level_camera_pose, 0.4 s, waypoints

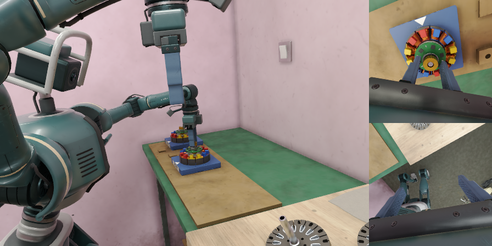R -19 55 469, 0 100 0, 3 0 -100, 110. L 3 349 1129, 0 100 0, 24 0 97, 40. Base. Camera 465, -2 23 97, 100 10 0
R495514367500600500503500400110 L501587532500600500524500597040 B500500500

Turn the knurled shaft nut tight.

L501588532500600500470500595040
